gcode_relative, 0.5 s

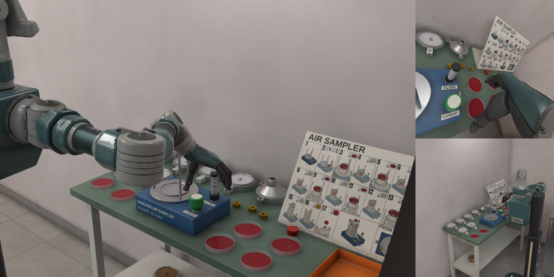R 380 -420 167, 1 -1 -100, 70 -71 2, 96, tips 15 -12 123, 21 105 125, 4 105 125, -12 106 121, -28 104 103. Base. Camera -645 -1106 772, 78 52 -35, 55 -83 -1

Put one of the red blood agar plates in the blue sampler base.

G91 G1 X-14.9 Y-70.6 Z-42.2 A0.2 B0.4 C-20.1 S96.0
